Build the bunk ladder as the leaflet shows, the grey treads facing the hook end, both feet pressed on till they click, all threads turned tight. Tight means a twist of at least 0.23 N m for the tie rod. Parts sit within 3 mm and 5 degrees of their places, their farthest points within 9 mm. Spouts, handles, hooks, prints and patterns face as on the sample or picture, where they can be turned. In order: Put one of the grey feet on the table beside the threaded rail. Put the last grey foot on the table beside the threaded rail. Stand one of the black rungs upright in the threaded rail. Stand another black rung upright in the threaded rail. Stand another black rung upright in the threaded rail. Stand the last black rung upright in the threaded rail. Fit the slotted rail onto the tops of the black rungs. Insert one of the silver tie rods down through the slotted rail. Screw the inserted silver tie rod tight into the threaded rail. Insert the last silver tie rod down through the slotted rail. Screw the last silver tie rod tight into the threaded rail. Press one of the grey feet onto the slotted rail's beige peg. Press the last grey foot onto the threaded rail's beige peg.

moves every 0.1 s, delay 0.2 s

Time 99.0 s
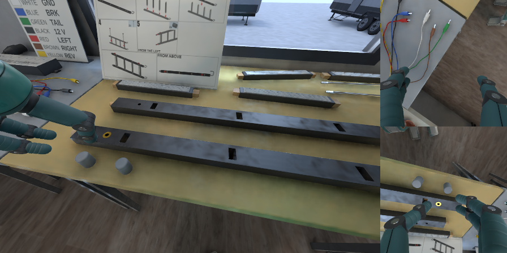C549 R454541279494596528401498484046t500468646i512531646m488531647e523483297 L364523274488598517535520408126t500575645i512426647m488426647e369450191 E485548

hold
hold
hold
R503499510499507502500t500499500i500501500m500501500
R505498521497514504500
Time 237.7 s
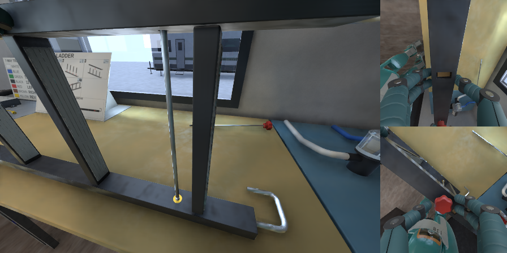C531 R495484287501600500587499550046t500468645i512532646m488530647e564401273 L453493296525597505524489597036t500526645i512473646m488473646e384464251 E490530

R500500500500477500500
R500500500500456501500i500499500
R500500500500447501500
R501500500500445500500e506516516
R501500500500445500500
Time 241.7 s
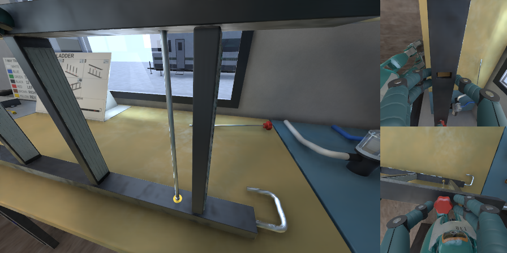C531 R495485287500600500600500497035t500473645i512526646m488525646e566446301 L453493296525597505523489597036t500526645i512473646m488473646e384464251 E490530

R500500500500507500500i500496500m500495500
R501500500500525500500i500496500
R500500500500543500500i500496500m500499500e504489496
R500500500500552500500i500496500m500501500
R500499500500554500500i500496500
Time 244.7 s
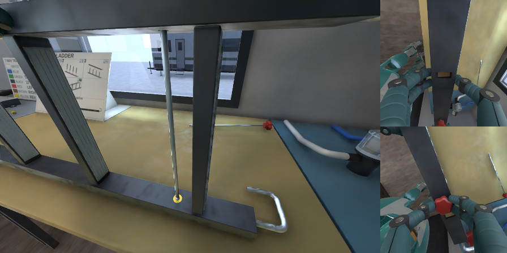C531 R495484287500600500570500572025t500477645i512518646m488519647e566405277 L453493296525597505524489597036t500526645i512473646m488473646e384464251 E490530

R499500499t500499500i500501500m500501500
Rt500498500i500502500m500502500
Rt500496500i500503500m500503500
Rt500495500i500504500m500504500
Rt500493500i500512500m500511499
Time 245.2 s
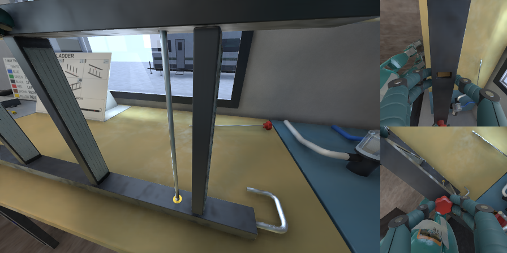C531 R495485287501600500587499550029t500475645i512520646m488522647e564403274 L453494296525597505524489597036t500526645i512473646m488473646e384464251 E490530

Rt500496501i500513500m500508500
Ri500509500
Rt500499500i500503500
R500500500500497501500i500499500
R500500500500477501500
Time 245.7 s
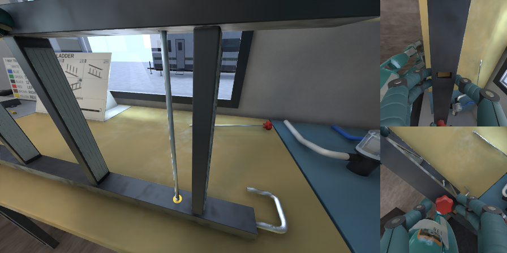C531 R495485287501600500587499550046t500469646i512532647m488531647e564403274 L453494296525597505524489597036t500526645i512473646m488473646e384464251 E490530

R501500500500456500500e505512512
R501500500500447500500
R500500500500446500500
R500499500500445500500e505514513
R500500500500445500500
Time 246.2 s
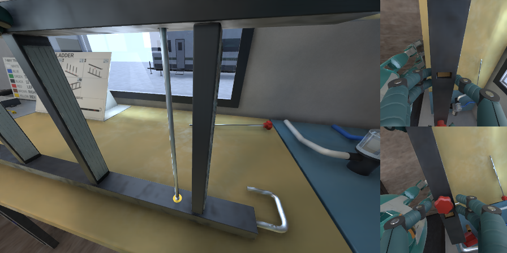C531 R495484287500600500530500595046t500468645i512531647m488531647e567409281 L453493296525597505524489597036t500526645i512473646m488473646e384464251 E490530

R500500500500445501500e505514511 Lt500469487m500528489
R501501501500445500500
R501500501500445500500
R500500500500445500500e502513509
R500500500500445500500
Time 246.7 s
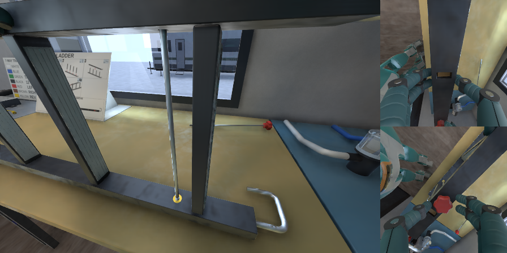C531 R495485287500600500433500574046t500468645i512531647m488531647e569418287 L453493296525597505524489597036t500526645i512473646m488473646e384464251 E490530

R500499499500445500500
R500501500500445500500e501515509
R500500501500446501500
R500500500500445500500
R500501500500445500500e499514508
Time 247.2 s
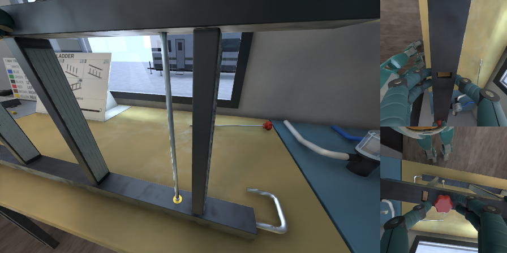C531 R495485287500600500402500481046t500468645i512531647m488531647e569426292 L453494296525597505524489597036t500526645i512473646m488473646e384464250 E490530

R500500500500445500500
R501499500501445500500
R500499500501445501500e499512505
R500500500500445500500
R500500500500445500500
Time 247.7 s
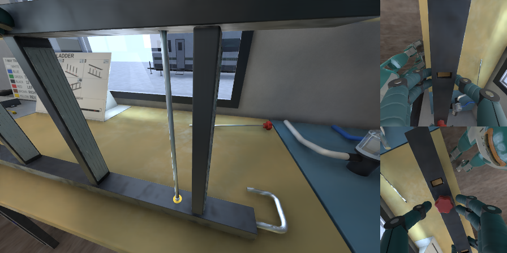C531 R495485287500600500467500406046t500468645i512531647m488531647e569433296 L453494296525597505524489597036t500526645i512473646m488473646e384464250 E490530

R500501500500445500500e498514506
R500500500500445500500
R500500500501445500500e497511504
R500500500501445501500
R501500499500445500500
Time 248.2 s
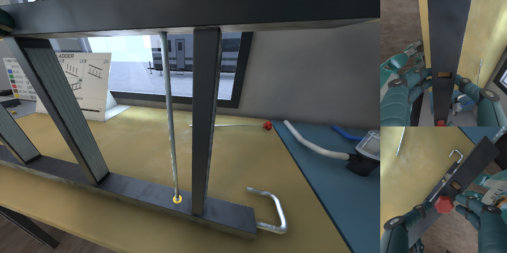C531 R495485287500600500564500423046t500468645i512531647m488531647e567441299 L453494296525597505524489597036t500526645i512473646m488473646e384464250 E490530

R501501500500445500500e496511504
R500500501500449500500
R500499500500468500500
R500499499500489500500
R500500500
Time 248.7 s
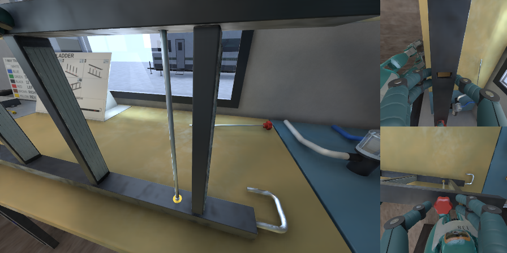C531 R495485287501600500600499502046t500468645i512531647m488531647e565446301 L453493296525597505524489597036t500526645i512473646m488473646e384464251 E490530

R500501500
hold
hold
R500501500500501500500t500504500i500495500m500494499
R500502500500503500500
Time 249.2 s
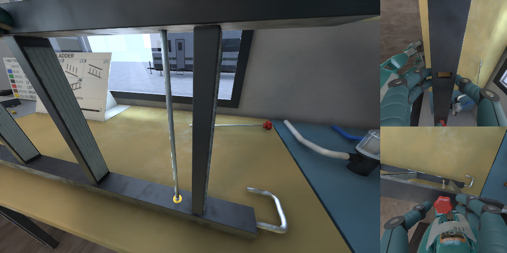C531 R495485287501600500600499503046t500468645i512531647m488531647e565446301 L453493296525597505524489597036t500526645i512473646m488473646e384464251 E490530

R500501500500504500500t500504500i500495500
R500500500500504500500t500504500i500495500m500495500
R500500500500503500500t500504500i500495500m500496500
R500500500500503500500t500504500i500495500m500496500
R500500500500504500500t500499500i500495500m500495500
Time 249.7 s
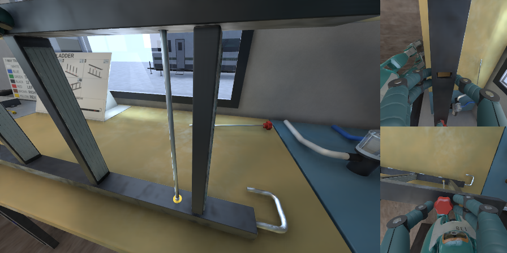C531 R495485287501600500600499497033t500474645i512524647m488524646e565446301 L453493296525597505524489597036t500526645i512473646m488473646e384464251 E490530

R500500500500507500500i500495500
R500500500500524500500i500495500m500496500
R500500500500543500500i500495500m500501500e504488496
R500500499500552500500t500502500i500499500m500498500
R499499499500554500500t500507498i500496498m500494498
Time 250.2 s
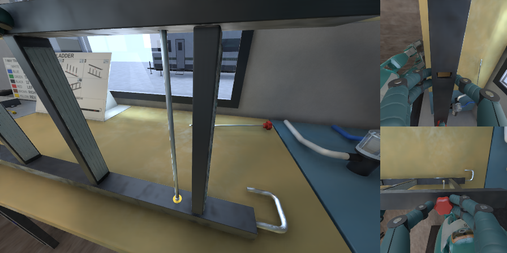C531 R495485287501600500592499461030t500473645i512518647m488521647e566444300 L453493296525597505524489597036t500526645i512473646m488473646e384464251 E490530

R499500499500554500500t500512497i500492497m500490497e503487496
R499500500500554500500t500512496i500491496m500489496
R499499500500554500500t500511497i500490497m500488497
R499499500500554500500e502486494
R499499500500554500500
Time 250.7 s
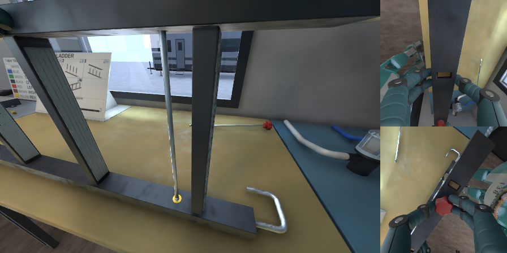C531 R495485287501600500516500401024t500477644i512517646m488520646e568437298 L453493297525597505523489597036t500526645i512473646m488473646e384464251 E490530

R499499500500554500500
R499500500500555501500e502486494
R499500500500554501500
R499499500500554500500e501485493
R499499500499554500500
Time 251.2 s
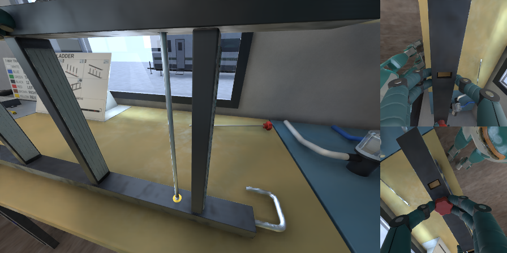C531 R495485287500600500424500435024t500477645i512516646m488519647e569430295 L453494297525597505523489597036t500526645i512473646m488474646e384464251 E490530

R499500500499554500500t500509497i500493497m500491497e500484491
R500500500500554500500t500508498i500494498m500492498
R500500500500554500500t500507498i500495498m500493498
R501500500500554500500
R501500500500554500500e499483489
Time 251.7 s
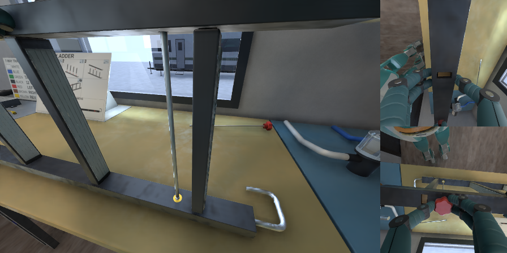C531 R495486287500600500404500530024t500477645i512516646m488519647e569423290 L453494297525597505523489597036t500526645i512473646m488474646e384464250 E490530

R501500499500554500500t500508498i500494498m500492497
R501500499500554500500t500509497i500493497m500491496
R501500499499554500500t500510497i500492497m500489496
R501500499499554499500t500511496i500491497e496484488
R501500499500554499500
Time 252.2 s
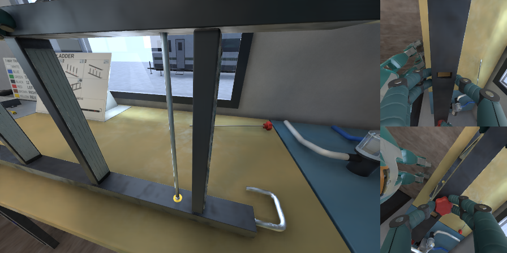C531 R495486287500600500475500597024t500477645i512517646m488520647e568415285 L453494296525597505523489597036t500526645i512473646m488474646e384464250 E490530

R501500498500554500500
R501500498500554500500e495484486
R501500498500554499500 Le500501501
R500500498500550499500t500508498i500493498m500491498e492484484
R500501499499531500500t500503499i500498499m500497499
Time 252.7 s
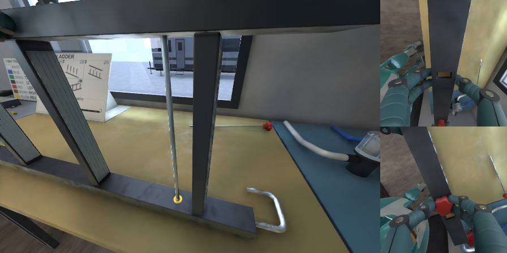C531 R495486287501600501569499572024t500477644i512517646m488520647e565407277 L453494296525597505524489597036t500526645i512473646m488473646e384464250 E490530

R500499499500511500500t500499500i500501500m500501500
R500500499500502500500t500498500i500502500m500502500
R500500499t500497500i500503500m500503500
Rt500496500i500504500m500504500
Rt500492501i500513500m500509500
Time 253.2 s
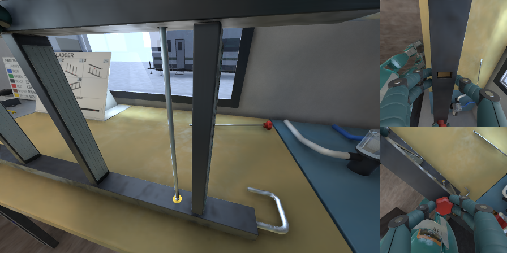C531 R495485287501600500587499550028t500475645i512519647m488522647e564403275 L453493296525597505524489597036t500526645i512473646m488474646e384464251 E490530

Rt500495501i500514500
Rt500496501i500510500m500505500
Ri500503500
R500500500500496500500t500499500i500499500
R500500500500477500500
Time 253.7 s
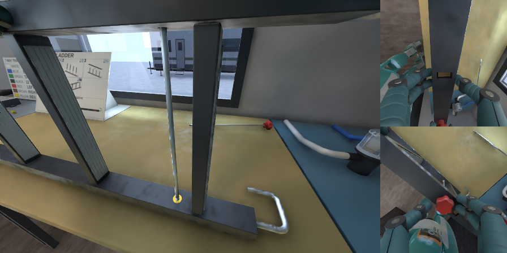C531 R495485287501600500586499550045t500469646i512532647m488530647e564403275 L453493296525597505524489597036t500526645i512473646m488474646e384464251 E490530

R500500500500457501500
R500500500500447501500e507514514
R500500500500445500500
R500499500500445500500
R501502500500446500500e504516513
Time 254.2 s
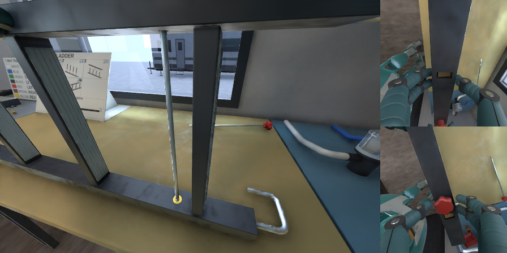C531 R495486287500600501528499596045t500468646i512531647m488530647e567410281 L453494296525597505524489597036t500526645i512473646m488474646e384464250 E490530

R501499501500445501500
R500499501500445500500e504513510
R500500500500445500500
R500500499500445500500
R500499500500445500500e502514509
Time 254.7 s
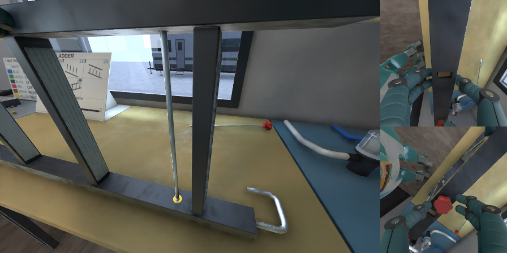C531 R495485287500600500433500574045t500468646i512531647m488530647e569418288 L453493296525597505523489597036t500526645i512473646m488474646e384464251 E490530

R500500500500445500500
R500500500500445501500e501514508
R500501500500445501500
R500500500501445500500
R500500500501445500500e498512506
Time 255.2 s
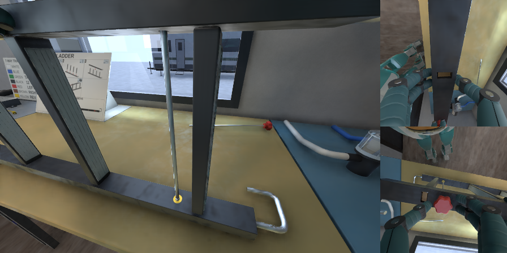C531 R495485287500600500402500480045t500468646i512531647m488530647e569427293 L453494296525597505523489597036t500526645i512473646m488474646e384464251 E490530

R500500500500445500500
R500500500500445500500
R500501500500445500500e498513506
R500500500500445500500
R500500500500445500500
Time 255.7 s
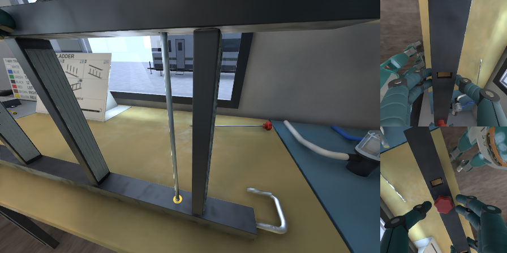C531 R495486287500600500467500406045t500468646i512531647m488530647e569434296 L453494296525597505523489597036t500526645i512473646m488474646e384464250 E490530

R500500500501445500500e498512505
R500500500501445501500
R501500500500445500500
R500500500500445500500e497511504
R500500500500445500500
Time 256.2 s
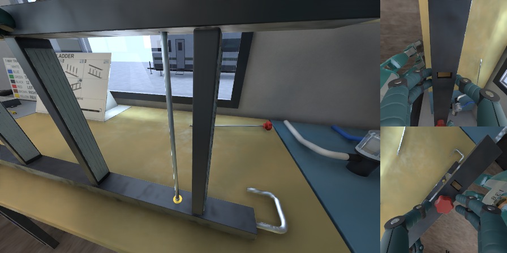C531 R495486287500600500565500424045t500468646i512531647m488530647e567442299 L453494296525597505523489597036t500526645i512473646m488474646e384464251 E490530

R500500500501445500500
R500500500500449500500e497511503
R500500500500468500500
R500500500500488500500
R500500500
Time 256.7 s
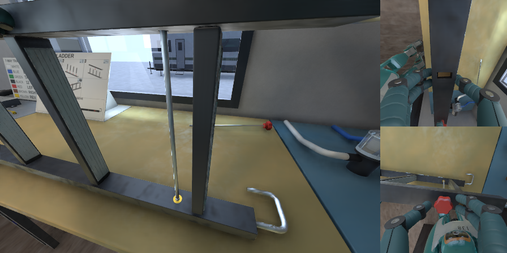C531 R495485287501600500600499502045t500468646i512531647m488530647e565447301 L453494296525597505523489597036t500526645i512473646m488474646e384464251 E490530

hold
Rt500504500i500496500m500495500
R500500500500502500500t500505500i500495500m500494500
R500501500500503500500t500505500i500495500
R500500500500504500500t500505500i500495500m500494500
R500500500500504500500t500505500i500495500m500494500
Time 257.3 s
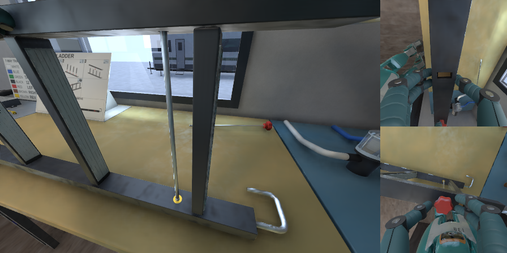C531 R495486287501600500600499503038t500472646i512528647m488526647e565447301 L453494296525597505523489597036t500526645i512473646m488474646e384464251 E490530

R500500500500504500500t500505500i500495500m500494500
R501500500500503500500t500501500i500495500m500494500
R501500500500503500500i500495500m500499500
R500500500500507500500i500495500m500500499
R500500500500525500500i500495500
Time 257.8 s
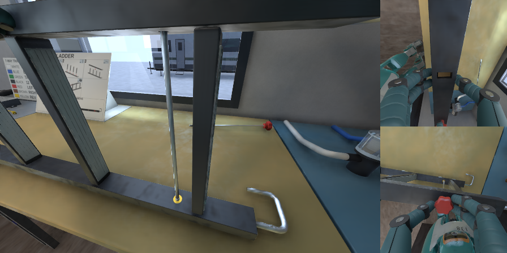C531 R495486287501600500600499496029t500475646i512521647m488521648e565447301 L453494296525597505523489597036t500527645i512473646m488474646e384464251 E490530

R500500500500543500500t500505498i500498499m500495498
R500500499500552500500t500510497i500496498m500491498e504486496
R499500499500554500500t500511496i500494497m500489497
R499500499500554500500t500509498m500490498
R499500500500554500500i500493498e503487495
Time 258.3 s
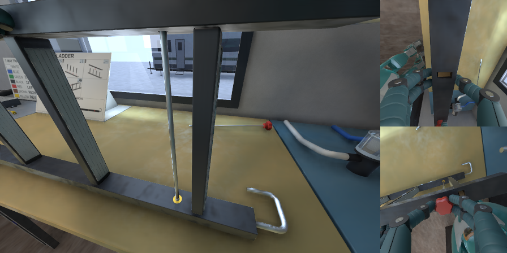C531 R495486287500600500577500436025t500477645i512518646m488520647e567442299 L453494296525597505523489597036t500526645i512473646m488474646e384464251 E490530

R499499500499554500500t500510497m500489497
R499499500500554500500t500511496i500492497m500488496
R499500500500554500500t500512496i500491497m500487496e502485494
R499500500500554500500
R499500500500554500500i500492497
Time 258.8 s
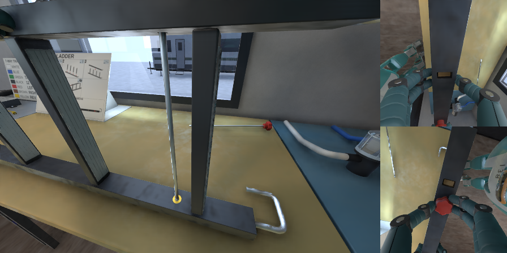C531 R495486287501600500486500401024t500478645i512518646m488520647e569435297 L453494297525597505523489597036t500526645i512473646m488474646e384464250 E490530

R499500500500555500500e501486494
R499500500500554500500
R499499500500554500500
R499499500500554500500e500485492
R500500500500555500500t500511496i500494498m500489496
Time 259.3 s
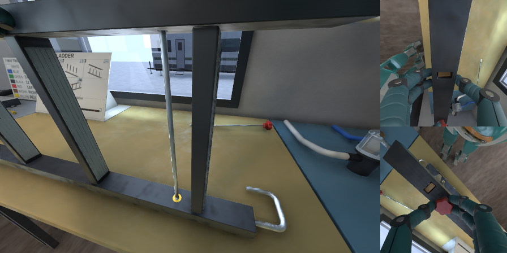C531 R495485287500600500409500459024t500477645i512517646m488520647e569427293 L453493297525597505523489597036t500527645i512473646m488474646e384464251 E490530

R500500500500555500500t500512496i500493498m500488496e500485491
R500500500500554500500t500508498i500496499m500491497
R500500500500554500500e499486491
R501500500500554500500
R501500500500554500500m500490497e498484489
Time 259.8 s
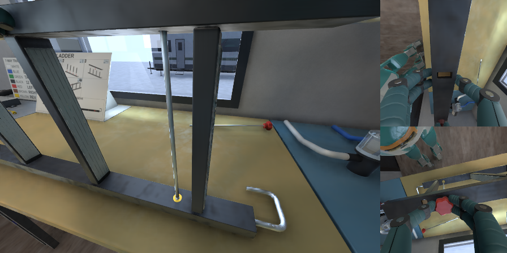C531 R495486287500600501418500557024t500477645i512517646m488520647e569420289 L453494296525597505523489597036t500527645i512473646m488474646e384464251 E490530

R501500499500554500500t500509497i500494498m500489497
R501500499500554500500t500511496i500493498m500488496
R501500499499554500500t500512496i500492498m500487496e496483487
R501500499499554500500i500492497
R501500498500554499500
